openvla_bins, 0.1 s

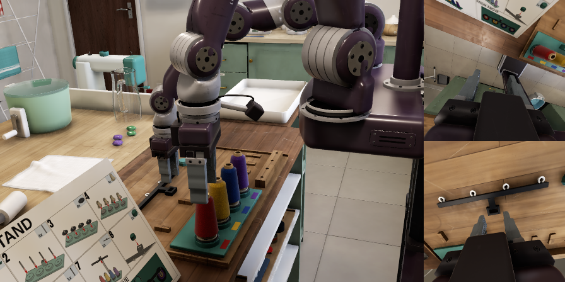R -118 95 1323, 5 92 38, 36 -38 85, 40. L -14 76 794, 5 92 38, 19 -38 90, 62. Base. Camera 650, -4 -93 -38

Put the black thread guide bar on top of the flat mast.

128 133 129 127 128 129 136 128 128 128 128 128 128 169 128 128 128
